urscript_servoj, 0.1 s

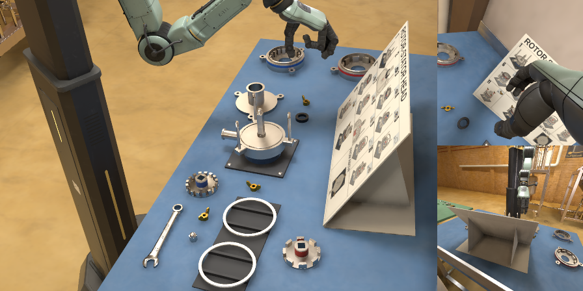R joints 44 7 122 3 -92 -3, 460 -320 258, 0 0 -100, 78 -63 0, 70, tips 20 9 149, 30 98 150, 8 98 150, -13 48 80. Torso joints 788. Base. Camera -520 -1422 1110, 40 67 -62, 81 -57 -9
servoj([0.7601, 0.1180, 2.1312, 0.0501, -1.6071, -0.0578])
rq_move(100)
set_thumb([0.020, 0.009, 0.149])
set_index([0.030, 0.098, 0.150])
set_middle([0.008, 0.098, 0.150])
set_ring([-0.013, 0.048, 0.080])
set_torso([0.788])
set_base([0.000, 0.000, 0.0000])

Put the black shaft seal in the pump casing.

servoj([0.6832, 0.0740, 2.1412, -0.0935, -1.5744, 0.1249])
rq_move(128)
set_thumb([0.020, 0.017, 0.149])
set_index([0.030, 0.094, 0.150])
set_middle([0.008, 0.094, 0.150])
set_base([0.000, 0.000, 0.0002])
